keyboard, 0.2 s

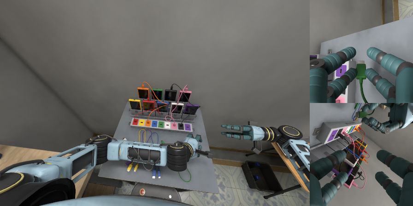R 351 470 237, -96 21 21, -29 -78 -55, 41, tips 19 -29 131, 19 29 131, -19 29 131, -19 -29 131. L 208 523 196, 61 65 45, -8 62 -78, 14, tips 19 15 131, 19 -15 131, -19 -13 133, -19 13 133. Base. Camera 620, 0 75 67, 100 0 0

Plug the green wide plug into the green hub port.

R> x1 L> a12 r4 w16 i6 e8 j12 x1
